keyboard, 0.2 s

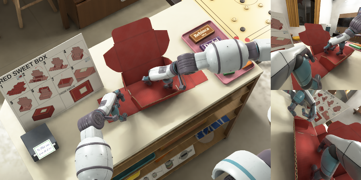R 121 1618 982, 0 100 10, -98 -2 22, 36, tips 23 19 139, 23 98 141, 8 54 93. L -36 1583 841, 58 80 17, 12 12 -98, 34, tips 23 -20 139, 23 -96 141, 9 -54 93. Base. Camera 1627, 1 86 51, 100 -1 0

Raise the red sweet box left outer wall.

R> z2 L> a9 r3 w1 e7 j4 x1
